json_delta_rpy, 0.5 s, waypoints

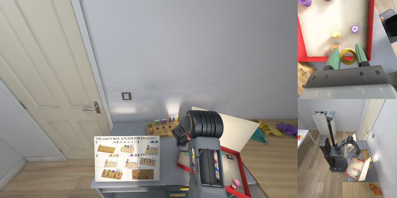R 440 -109 105, -16 -43 -89, -94 34 1, 43. Base. Camera 30 167 808, 85 1 -53, 1 -100 0

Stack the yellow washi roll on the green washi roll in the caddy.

{"arm": {"position": {"x": 94.1, "y": 74.0, "z": 28.7}, "rotation": {"roll": 3.3, "pitch": 0.3, "yaw": 30.5}, "grip": 0.40}, "base": {"forward": 0.1, "left": 0.0, "turn_left": 0.0}}
